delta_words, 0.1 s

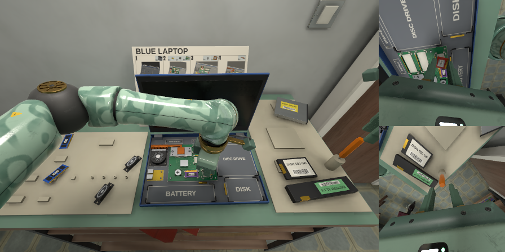R 468 327 278, 1 100 0, 54 0 84, 34. L 57 450 245, 0 100 0, -34 0 -94, 26. Base. Head -1 47. Camera 508, 0 73 68, 100 0 0

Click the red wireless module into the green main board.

R right 0 L up 4 cw 23 close 26 B500500500 E499500
